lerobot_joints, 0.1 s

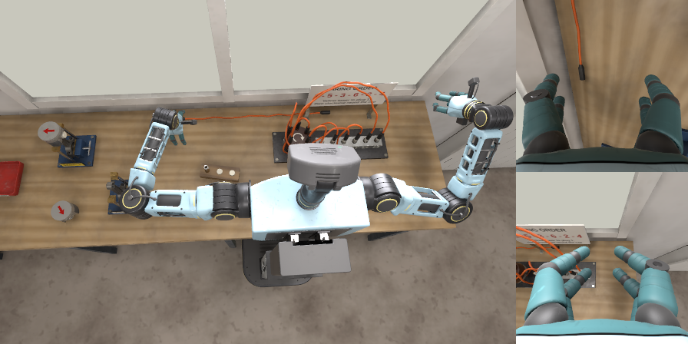R joints -27 65 76 115 84 -96 91, 386 -518 400, 70 0 -72, 0 -100 0, 32, tips 18 -24 131, 19 24 131, -19 24 131, -19 -24 131. L joints -7 79 2 109 72 -71 19, 461 438 134, 32 0 -95, -95 1 -32, 112, tips 18 66 131, 19 -66 131, -19 -66 131, -19 66 131. Torso joints 770. Base. Camera -136 166 1306, 31 -4 -95, -6 -100 2
{"right_j1.pos": -27.0, "right_j2.pos": 65.2, "right_j3.pos": 76.2, "right_j4.pos": 115.5, "right_j5.pos": 84.5, "right_j6.pos": -96.2, "right_j7.pos": 91.0, "right_grip.pos": 29, "right_thumb_x.pos": 18.2, "right_thumb_y.pos": -24.1, "right_thumb_z.pos": 131.1, "right_index_x.pos": 18.6, "right_index_y.pos": 24.3, "right_index_z.pos": 130.9, "right_middle_x.pos": -18.6, "right_middle_y.pos": 24.3, "right_middle_z.pos": 131.2, "right_ring_x.pos": -18.6, "right_ring_y.pos": -24.0, "right_ring_z.pos": 131.3, "left_j1.pos": -6.6, "left_j2.pos": 79.2, "left_j3.pos": 1.9, "left_j4.pos": 108.7, "left_j5.pos": 72.1, "left_j6.pos": -71.4, "left_j7.pos": 18.6, "left_grip.pos": 100, "left_thumb_x.pos": 18.2, "left_thumb_y.pos": 66.1, "left_thumb_z.pos": 130.7, "left_index_x.pos": 18.6, "left_index_y.pos": -66.1, "left_index_z.pos": 131.1, "left_middle_x.pos": -18.6, "left_middle_y.pos": -66.2, "left_middle_z.pos": 131.2, "left_ring_x.pos": -18.6, "left_ring_y.pos": 66.3, "left_ring_z.pos": 131.0, "t1.pos": 770.0, "forward.pos": 0.0, "left.pos": 0.0, "turn_left.pos": 0.0}

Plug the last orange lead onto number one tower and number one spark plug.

{"right_j1.pos": -27.0, "right_j2.pos": 65.1, "right_j3.pos": 76.2, "right_j4.pos": 115.5, "right_j5.pos": 84.5, "right_j6.pos": -96.2, "right_j7.pos": 91.0, "right_grip.pos": 29, "right_thumb_x.pos": 18.2, "right_thumb_y.pos": -24.1, "right_thumb_z.pos": 131.0, "right_index_x.pos": 18.6, "right_index_y.pos": 24.4, "right_index_z.pos": 130.8, "right_middle_x.pos": -18.6, "right_middle_y.pos": 24.4, "right_middle_z.pos": 131.2, "right_ring_x.pos": -18.6, "right_ring_y.pos": -24.1, "right_ring_z.pos": 131.3, "left_j1.pos": 15.3, "left_j2.pos": 69.3, "left_j3.pos": -16.5, "left_j4.pos": 98.8, "left_j5.pos": 66.9, "left_j6.pos": -79.8, "left_j7.pos": 13.9, "left_grip.pos": 99, "left_thumb_x.pos": 18.2, "left_thumb_y.pos": 66.1, "left_thumb_z.pos": 130.8, "left_index_x.pos": 18.6, "left_index_y.pos": -66.0, "left_index_z.pos": 130.6, "left_middle_x.pos": -18.6, "left_middle_y.pos": -66.0, "left_middle_z.pos": 130.7, "left_ring_x.pos": -18.6, "left_ring_y.pos": 66.4, "left_ring_z.pos": 130.5, "t1.pos": 770.3, "forward.pos": -0.2, "left.pos": 0.0, "turn_left.pos": 0.0}
